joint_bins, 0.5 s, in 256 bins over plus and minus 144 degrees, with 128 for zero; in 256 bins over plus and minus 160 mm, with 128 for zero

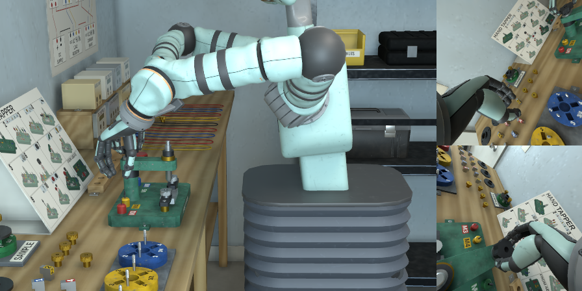R joints 102 39 -83 110 84 -74 89, 457 51 158, -1 -1 -100, 83 55 -1, 37, tips 13 15 105, 21 64 105, 5 65 105. L joints 60 124 -62 114 137 -48 -6, 403 454 218, 0 0 -100, -94 34 0, 19, tips 13 -24 105, 20 -55 105, 5 -55 105. Torso joints 254. Base. Camera 127 1760 617, 6 -96 -26, -100 -6 -1

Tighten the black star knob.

144 113 115 116 154 104 186 71 128 128 128 128 128 128 128 128 128 128 128 128 128 128 128 128 61 128 128 128 128 128 128 128 128 128 128 128 128 128
